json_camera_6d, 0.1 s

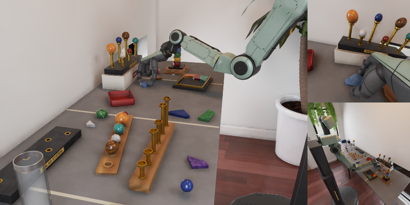R -41 -104 1372, -20 97 10, -83 -22 51, 28, tips 20 23 149, 19 87 150, 8 52 89, -13 48 80. Base. Camera 452, 0 -92 -38
{"arm": {"position": [-0.041, -0.104, 1.372], "rotation": [-0.524, -0.021, -0.851, -0.828, -0.222, 0.515], "gripper": 0.028, "thumb": [0.020, 0.023, 0.149], "index": [0.019, 0.087, 0.150], "middle": [0.008, 0.052, 0.089], "ring": [-0.013, 0.048, 0.080]}, "base": [0.000, 0.000, 0.000]}

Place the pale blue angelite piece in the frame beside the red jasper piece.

{"arm": {"position": [-0.042, -0.101, 1.373], "rotation": [-0.524, -0.021, -0.852, -0.828, -0.225, 0.514], "gripper": 0.010, "thumb": [0.019, 0.029, 0.148], "index": [0.020, 0.080, 0.150], "middle": [0.007, 0.052, 0.089], "ring": [-0.013, 0.048, 0.080]}, "base": [0.000, 0.000, 0.000]}
